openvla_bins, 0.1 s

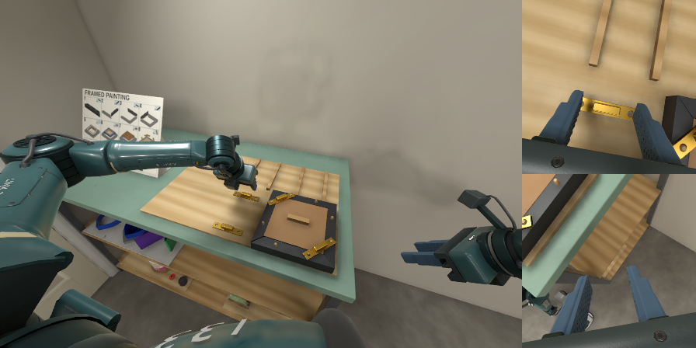R 332 167 393, -26 38 89, 89 -28 37, 40. L -53 34 596, 18 39 90, 95 19 -27, 56. Base. Camera 462, 0 -78 -62

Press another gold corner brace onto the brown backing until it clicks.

128 128 128 128 128 128 92 128 134 133 128 128 128 129 128 128 128
